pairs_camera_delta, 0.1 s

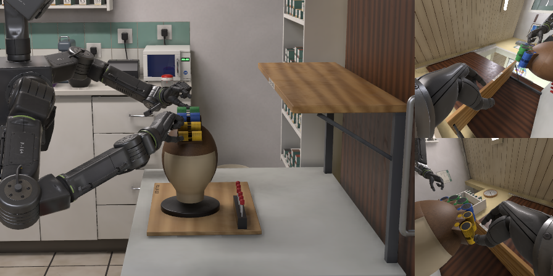R -71 -20 1811, 68 21 70, 1 -96 29, 16, tips 13 19 105, 13 59 105, 6 36 62, -8 35 54, -18 34 48. L -61 -118 2235, 72 48 -50, -2 74 67, 21, tips 12 -16 105, 12 -62 105, 6 -37 62, -8 -34 56, -18 -33 50. Camera 661, 0 -97 -23

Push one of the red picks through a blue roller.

R: position x=+2 y=-3 z=-7 rotation rx=-1.5 ry=-0.4 rz=-0.5 grip=-8 thumb thumb_x=+0 thumb_y=+7 thumb_z=-1 index index_x=+1 index_y=-7 index_z=-1 middle middle_x=+0 middle_y=+0 middle_z=-1 ring ring_x=+0 ring_y=-1 ring_z=+0 little little_x=+1 little_y=+0 little_z=+0 | L: position x=+0 y=+0 z=+0 grip=+1 thumb thumb_x=+0 thumb_y=+0 thumb_z=+0 index index_x=+0 index_y=+0 index_z=+0 middle middle_x=+0 middle_y=+0 middle_z=+0 ring ring_x=+0 ring_y=+0 ring_z=+0 little little_x=+0 little_y=+0 little_z=+0
